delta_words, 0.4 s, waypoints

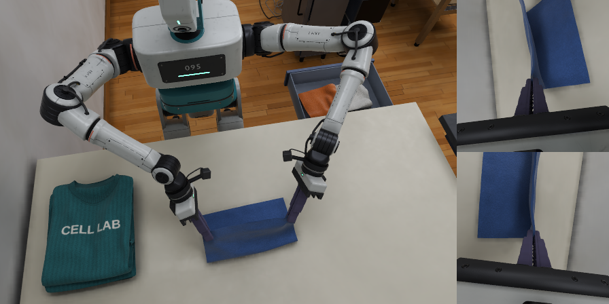R -78 959 216, 37 80 -47, 14 -55 -82, 3. L 174 958 270, -28 77 -57, -15 55 82, 3. Base. Camera 1871, -2 89 46, 100 2 0

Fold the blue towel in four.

R left 6 down 24 away 24 tipnear 1 tipleft 1 close 3 L left 7 down 24 away 27 tipnear 1 tipright 1 close 3 B500500500
